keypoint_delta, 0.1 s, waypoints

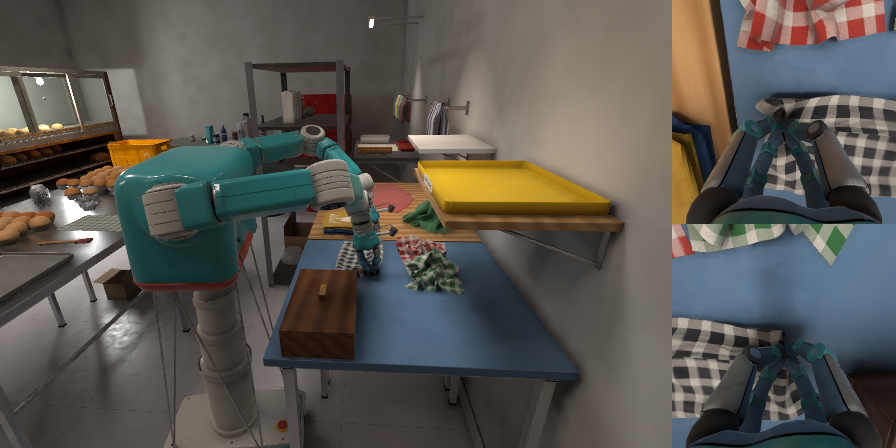R 102 531 946, 21 98 -3, -76 15 -63, 1, tips 0 -6 123, 10 0 123, 0 8 123, -7 0 120. L 127 532 1155, 21 98 -2, 61 -15 -78, 2, tips 0 7 123, 8 0 122, 0 -8 123, -8 0 123. Base. Camera 567, -1 38 93, 100 2 0

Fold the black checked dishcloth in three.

R521511497447509503453503509t500531474i462500462m500462461r531500469 L522511496446509511450503505t500470475i464500463m500538461r540500461 B500500499
